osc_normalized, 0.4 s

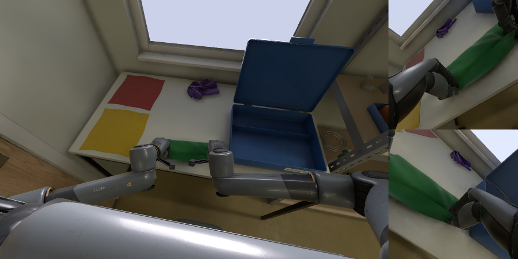R 428 -10 817, 0 1 -100, 100 5 0, 0, tips 16 37 124, 24 51 125, 6 52 125, -13 48 121. L 401 187 818, -2 1 -100, -100 0 2, 0, tips 15 -38 124, 24 -52 125, 6 -50 126, -13 -47 121. Base. Head 10 56. Camera 119 12 1476, 55 10 -83, 17 -99 0

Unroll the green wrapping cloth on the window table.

[0.009, -0.004, 0.071, -0.011, -0.005, -0.013, 1.00, 0.000, 0.000, 0.000, 0.000, 0.000, 0.000, 0.000, 0.000, 0.000, 0.000, 0.000, 0.000, 0.012, -0.003, 0.092, 0.002, -0.016, 0.000, 1.00, 0.000, 0.000, 0.000, 0.000, 0.000, 0.000, 0.000, 0.000, 0.000, 0.000, 0.000, 0.000, 0.000, 0.000, 0.000, 0.000, 0.000]
